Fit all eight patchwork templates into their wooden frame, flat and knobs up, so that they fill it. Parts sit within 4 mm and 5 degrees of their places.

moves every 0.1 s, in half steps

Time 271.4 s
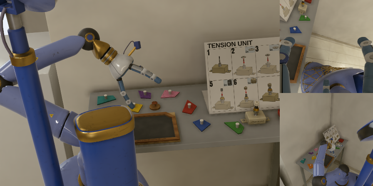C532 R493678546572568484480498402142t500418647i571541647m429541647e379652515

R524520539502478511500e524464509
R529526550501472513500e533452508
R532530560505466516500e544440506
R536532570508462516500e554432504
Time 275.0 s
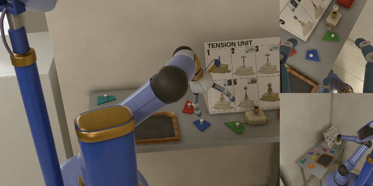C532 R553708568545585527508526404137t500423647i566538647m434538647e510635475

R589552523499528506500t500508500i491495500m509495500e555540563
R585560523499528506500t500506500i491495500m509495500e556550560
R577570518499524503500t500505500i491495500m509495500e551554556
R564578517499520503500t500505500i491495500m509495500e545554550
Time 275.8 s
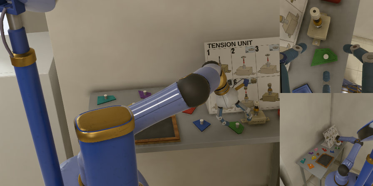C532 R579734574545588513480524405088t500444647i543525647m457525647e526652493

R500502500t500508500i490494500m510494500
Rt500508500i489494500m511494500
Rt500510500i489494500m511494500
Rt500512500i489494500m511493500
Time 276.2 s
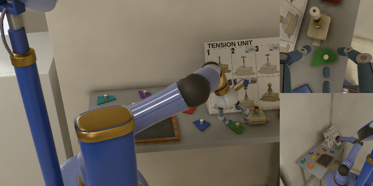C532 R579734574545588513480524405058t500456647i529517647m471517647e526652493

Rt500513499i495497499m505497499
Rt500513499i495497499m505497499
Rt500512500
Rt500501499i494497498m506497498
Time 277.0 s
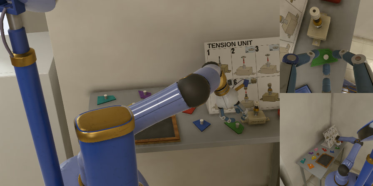C532 R579734574545588513480524405031t500475646i520512646m480511646e526652493

R498520501499500503500t500501500i499499500m501499500
R498532501t500503499i495497498m505497498
R498536501t500501500i501500500m499501500
R498532501t500503501i500500501m500500501
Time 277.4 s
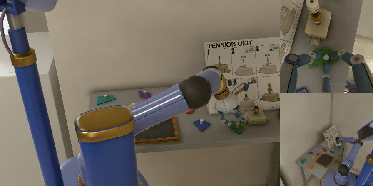C532 R579740574544589513480524405025t500477646i517510645m483510645e527655494

R500522500t500501500i499499500m501499500
R500512500t500501500i501501501m499501501
Ri500500501m500500501
hold
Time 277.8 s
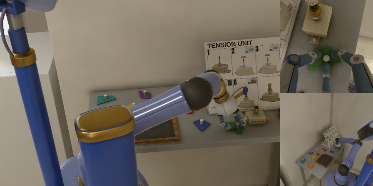C532 R579743574544589513480524405026t500478646i518510647m482510646e528656494

Rt500501500i499499500
Rt500507500i495497500m504498500
Rt500505500
Rt500505500i495497500m504498500
R500500500t500505500i495498500m504498500
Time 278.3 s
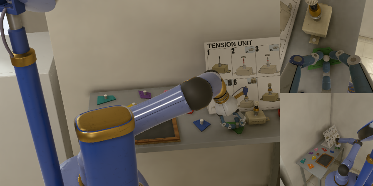C532 R579743574544589513480524405016t500484646i514508647m486508647e528656494

Rt500502499i497498498m502499499
Rt500504498i493496496m506496497
hold
Rt500504498
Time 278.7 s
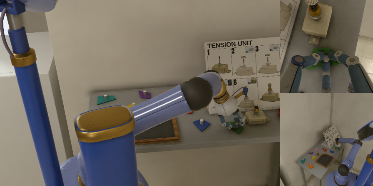C532 R579743574544589513480524405011t500486646i511506646m488506646e528656494

R500496500t500503499i496498499m504498499
R500490500
R500478500
R500468500i496497498m504498498
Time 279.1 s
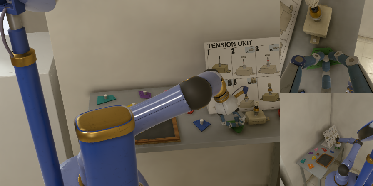C532 R579741574544589513480524405011t500486646i511507647m488506647e527655494

R500474500
R500488500
hold
hold
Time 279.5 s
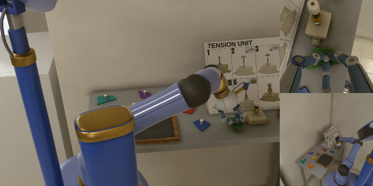C532 R579738574544589513480524405011t500486646i511506647m488506646e526653494

R482486504500492500500e496494490
R464474510500482500500e491486482
R445470513500472500500e486478478
R433476517500466500500t500504498m505498497e485478476
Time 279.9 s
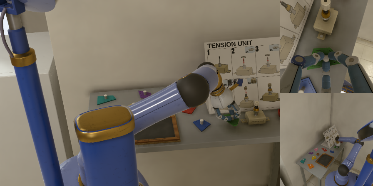C532 R572734576543589518491524403011t500486646i511506647m488506646e525651491

R425484520500462500500i495496497m506498497e488484477
R424488521499460503500t500505498i494496497
R423490519499460503500m506497497
R424492521499462503500
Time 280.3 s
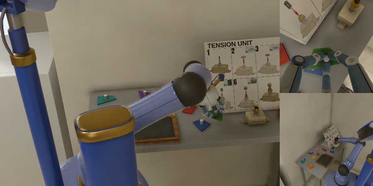C532 R556731580536589529518524404010t500487646i512506647m489507646e522647487

R425494520499462503500
R425496520499460503500e500504488
R425496520500460500500e504508491
R424498521500460500500e506510494
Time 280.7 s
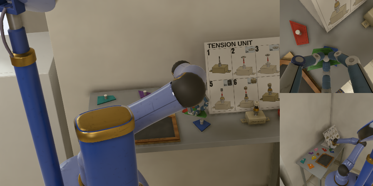C532 R542730584528589536540523411010t500487646i512506647m489507646e522647485

R424500521499462503500
R425502520499462503500
R425504520499462503500
R425506520501460502500
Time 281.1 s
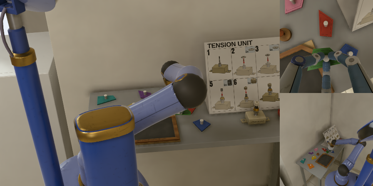C532 R526730589517589542563523426010t500487646i512506647m489507646e523648486

R426508522501460502500
R428512521498462501500e517524520
R439520519498468501500t500504498i495497497m504497498
R452528513501474502500t500503499i496498498m503498499
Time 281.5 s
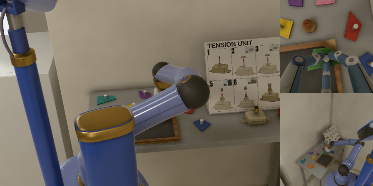C532 R509732594504589545582522447010t500487646i512506647m488507646e525652490

R472532508501486502500m503498498
R489530502i496497498
R498518501
R502506499500500500500
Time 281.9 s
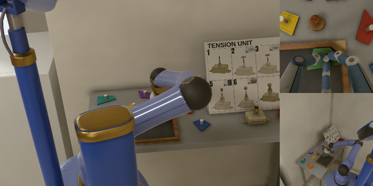C532 R506738595501589545585523453011t500486646i511506647m488507646e527655493

hold
hold
R502504499504500502500
R502508499505500504500
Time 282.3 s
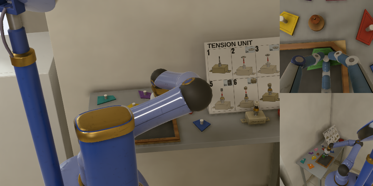C532 R506739595500589546585524453011t500486646i511506647m488507646e527656492

R502510499504500502500
R500512500
R499510498
R500506500
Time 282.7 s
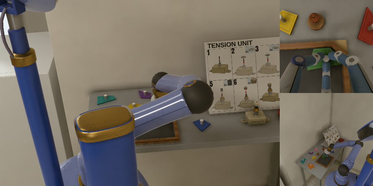C532 R506741595499588547585526454011t500486646i511506647m488507646e528657492

R502502503
R503500505
R502500503
R501502502t500503499i497498499m503498499
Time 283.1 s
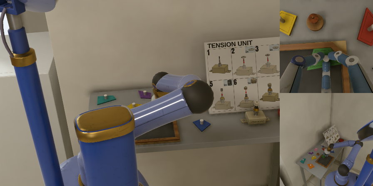C532 R507741595499588547585526453011t500486646i511506647m488507646e528658492

Rt500501500i499499500m501499500
Rt500499500i501500500m499500500
Rt500498500i501501500m499501500
Rt500498500i502501500m498501500
Rt500497500i502501500m498502500
Rt500497500i503502500m497502500
Ri503502500m498501500
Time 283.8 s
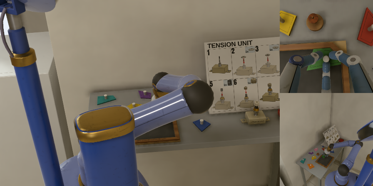C532 R507742595499588547585526453018t500482647i514508647m485508646e528658493

hold
hold
hold
hold
R500488500
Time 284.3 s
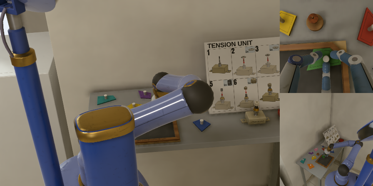C532 R507741595499588547585526453021t500482647i516509647m485509646e528658493

R500474500t500498500i502501500m497502501
R504456510500496500500t500495500i504502500m495503501e495490496
R507444526500494500500m496503500e499494506
R513446555500488500500e505506535
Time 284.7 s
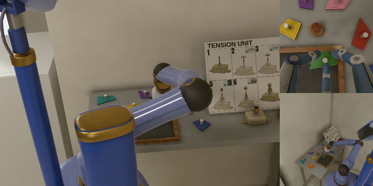C532 R507733598499588547586525455029t500477647i519511647m481511647e527656492

R517456581500482500500i501501500e510520562
R521472600502478499500e512532582
R523484603502478499500e511540590
R524498605501476497500e505546593
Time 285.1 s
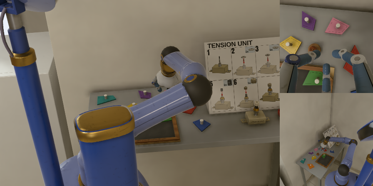C532 R512727619490588546592526470031t500477647i520512647m480512646e530662508

R524508605502476496500e499550594
R523518603503478498500
R524524596503480498500
R518532576503484498500
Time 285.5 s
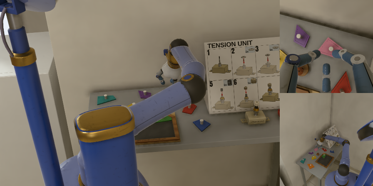C532 R516731639483588544596525486031t500477647i520512647m480512646e528673528

R511532549502490496500
R507522524
hold
hold
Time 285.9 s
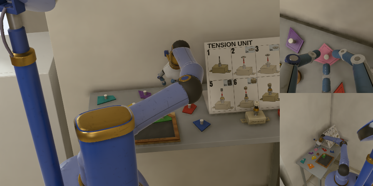C532 R517735644483588544596524489031t500477647i520512647m480512646e526677535

hold
R501514502501500502500
R503530501
R503538501
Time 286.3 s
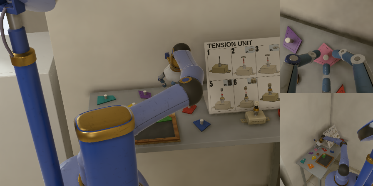C532 R518739644483588544596525489031t500477647i520512647m480512646e527679535

R500534500t500502500i498499500m502499500
R497524499t500503499i495497498m503498499
R500514500t500502500i498499500m501499500
Rt500503499i497498499m502498499
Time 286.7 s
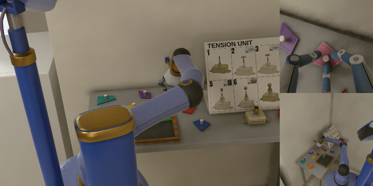C532 R518743644483588545596525489025t500479646i517510646m482511646e527681535

R500502500t500505498i494497497m506496497
Rt500502500i498499500m501500501
Rt500502501i498499501m504498501
Rt500502502m501500502
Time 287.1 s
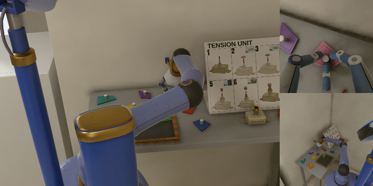C532 R518744644483588545596525489019t500482646i514508646m485509646e527682535

Rt500504501i497498501m503498501
Rt500505500i496498500m504498500
Rt500503498i496498498m504497498
Rt500506497i493496496m508495496
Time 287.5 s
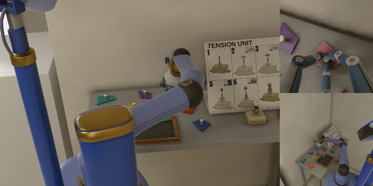C532 R518744644483588545596525489012t500486647i512507646m487507647e527682535

hold
hold
R500494500
R500486500
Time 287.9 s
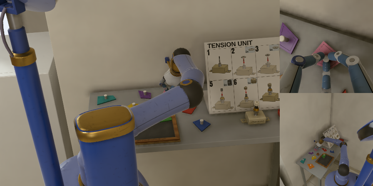C532 R518743644483588544596525489010t500487646i511506646m488507646e527681535

R500476500
R500470500
R500476500
hold
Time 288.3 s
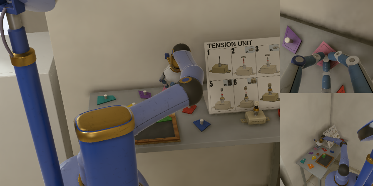C532 R518738644483588545596525489010t500487646i511506646m488507646e527679534

hold
hold
R498490489500508500500
R497482480500520500500
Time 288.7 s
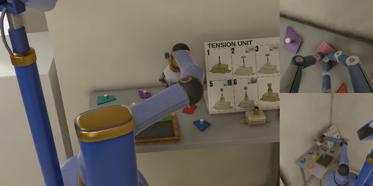C532 R518737642484588545596525485010t500487646i511506646m488507646e527678534

R494478471500530500500
R493484466499536498500
R491488463497538499500e499452468
R493490462498540501500
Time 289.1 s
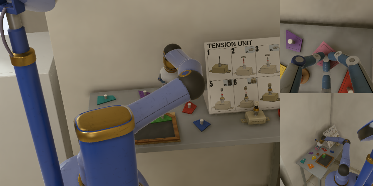C532 R516734636497588547589524461010t500487646i511506646m488507646e527668527

R493492462498540501500
R493492462498540501500
R491494463498538501500
R492494465498538501500
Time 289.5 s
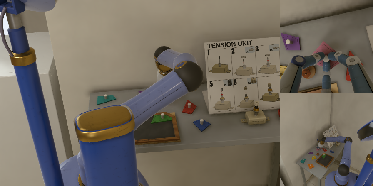C532 R515732628510588546574525437010t500487646i511506646m488507646e525658522

R492494465497540499500
R494494464497540499500e479462496
R494494464498540501500i495496498
R494496464498540501500
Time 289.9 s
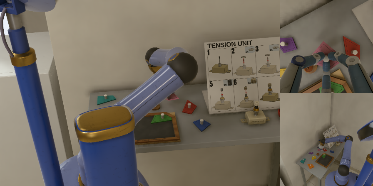C532 R515731620522589541553524419010t500487646i511506646m488507646e521649520

R492496465498540501500
R492496465498540501500
R494498464498540501500
R493498466497540499500e481480507
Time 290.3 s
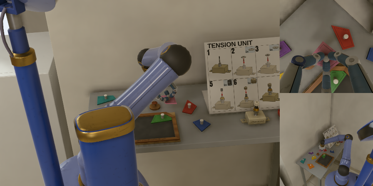C532 R513730613532589533528524407010t500487646i511506646m488507646e516642521

R493496466497540499500e484484508
R492498465498540501500
R494498464500540500500
R495498465500540500500
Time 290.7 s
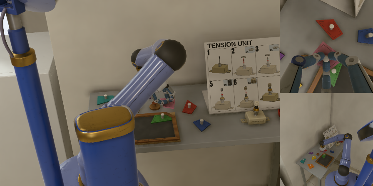C532 R512730605539589522500524403010t500487646i511506646m488507646e512639522

R495498465498540501500
R495498465498540501500e488492512
R493500466497538499500e490494511
R493500466498538501500e489494509
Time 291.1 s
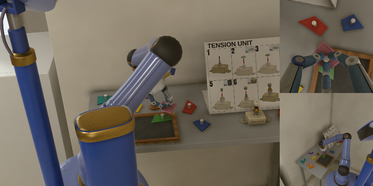C532 R511730598543590511476524406010t500487646i511506646m488507646e509636524

R493500466498540501500e488492507
R495500465500540500500e490492506
R495500465500540500500e491494505
R495500465498540501500
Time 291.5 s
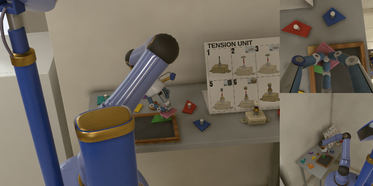C532 R510730590544590497447524419010t500487646i511506646m488507646e507634524

R495502465498540501500
R495502465500540500500
R495502465500540500500i494497497m506495497
R495504465498540501500e502500499
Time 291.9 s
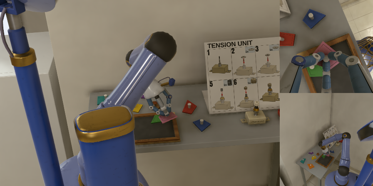C532 R509731582541590485426523437010t500487646i511506646m488507646e505633525

R495506465499540503500e503502498
R497506464499540503500e502500496
R495508465500538500500e502500496
R496510467500538500500
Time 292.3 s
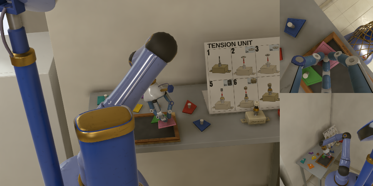C532 R508733575534591475411523460010t500487646i511506646m488507647e506633524

R496516470500534500500
R497520476500526500500
R499528487498514501500
R500528496
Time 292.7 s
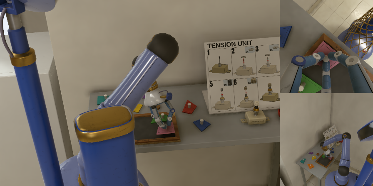C532 R507737570530591470406522475010t500487646i511506646m488507647e507634525

R500518500500502500500
hold
R500500500
R500500500
hold
R500504500499500503500
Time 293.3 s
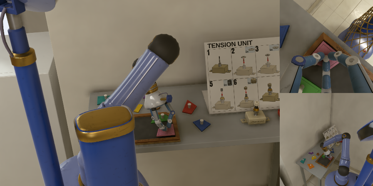C532 R507739570529591469406522475010t500487646i511506646m488507647e507635526

R500506500500500504500
R499508498
R499510498
R500510500
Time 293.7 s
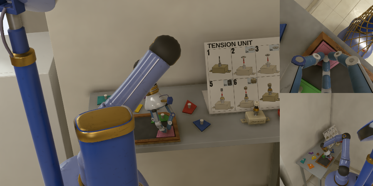C532 R507741570528591469405520476010t500487646i511506646m488507647e508636526

hold
R502502499
R504500495
R504502495
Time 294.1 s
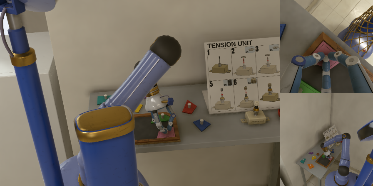C532 R508742570528591469405520476010t500487646i511506646m488507647e509637526

Rt500503499i496497498m505496497
Rt500501499i499499499m502499499
R500500500t500499500i501500500m499500500
Rt500499500i501501500m499501500
Rt500498500i502501500m498501500
Rt500498500i502501500m498501500
Rt500497500i503502500m497502500
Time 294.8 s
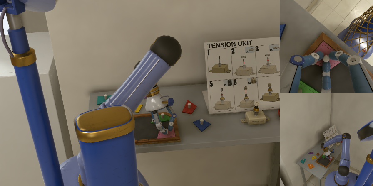C532 R508742570528591469405521476016t500484646i513508646m486508647e509637526

Ri503502500
Rt500498500
hold
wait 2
R500488500e503500493
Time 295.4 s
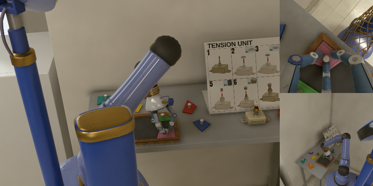C532 R508742570528591469405521476021t500481646i516509646m484509647e509637526

R497476502t500497500i503501500m496502500
R484466517498492501500t500495500i504502500m495503500
R470462535498484501500t500496500m496502500
R452466555499476498500m498501500
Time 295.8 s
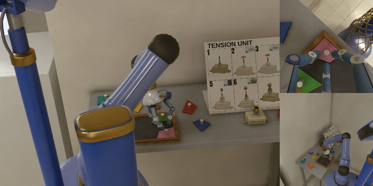C532 R504736573529591471407520470029t500477647i519511646m480511647e507635526

R439472568499470498500e475504551
R429478576499466498500e476512560
R429484576499464498500e472516562
R428486577502464499500e468516562
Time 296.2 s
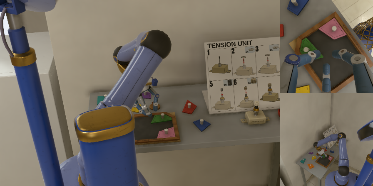C532 R491731588536590477416521449031t500476646i520511646m480512647e501636538

R428490577502464499500e467520560
R430492578502464499500e464522560
R429494576502464499500e459524560
R428494577502464499500e457524557
